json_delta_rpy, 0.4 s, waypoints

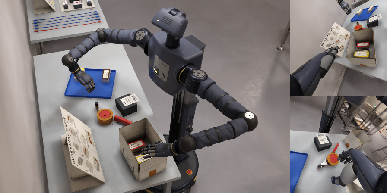R 417 -354 254, -5 -13 -99, -48 87 -9, 57, tips 15 11 124, 21 82 126, 4 83 125, -13 83 121, -28 85 109. L 401 391 341, 0 -1 -100, -50 87 0, 30, tips 55 -104 74, 27 -144 97, 4 -153 102, -17 -144 98, -40 -122 85. Base. Camera 1007 1023 1648, -43 -56 -71, -81 59 2

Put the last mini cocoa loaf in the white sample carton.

{"right": {"position": {"x": -91.1, "y": -121.0, "z": -21.2}, "rotation": {"roll": -0.7, "pitch": -0.4, "yaw": 7.7}, "thumb": {"thumb_x": -0.1, "thumb_y": 0.2, "thumb_z": 0.0}, "index": {"index_x": 0.0, "index_y": 0.2, "index_z": 0.0}, "middle": {"middle_x": 0.1, "middle_y": -0.7, "middle_z": 0.1}, "ring": {"ring_x": 0.0, "ring_y": 0.2, "ring_z": 0.0}, "little": {"little_x": 0.1, "little_y": -0.2, "little_z": 0.0}}, "left": {"position": {"x": -0.2, "y": -0.1, "z": 0.1}, "thumb": {"thumb_x": 0.6, "thumb_y": -0.9, "thumb_z": 0.1}, "index": {"index_x": 0.1, "index_y": 0.0, "index_z": 0.1}, "middle": {"middle_x": 0.1, "middle_y": 0.2, "middle_z": 0.2}, "little": {"little_x": 0.0, "little_y": -0.5, "little_z": -0.4}}}
